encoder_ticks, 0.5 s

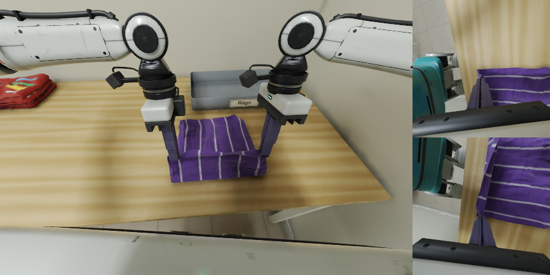R joints 100 37 -94 105 113 -98 -28, 364 -150 103, -29 -3 -96, 95 12 -29, 2. L joints 102 34 -94 110 117 -91 -7, 334 101 104, -28 -4 -96, 95 12 -29, 1. Torso joints 275. Base. Head 3 53. Camera 144 4 436, 60 3 -80, 5 -100 0
3190,2467,983,3241,3339,928,1725,2,3208,2433,975,3299,3376,1015,1967,1,275,0,0,2048,2082,2648

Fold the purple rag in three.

3156,2399,945,3086,3328,922,1631,0,3165,2403,943,3164,3368,1002,1857,0,274,0,0,2048,2082,2647
